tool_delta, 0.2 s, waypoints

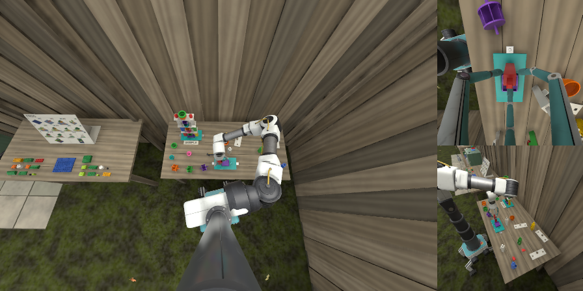R 4 1209 326, 1 100 0, 50 -1 86, 43, tips 0 -27 199, 24 14 199, -24 14 199. Base. Camera 1307, 0 93 36, 100 0 0

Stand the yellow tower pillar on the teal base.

R500501471500500500501t500499500i500500500m500500500 B500500500
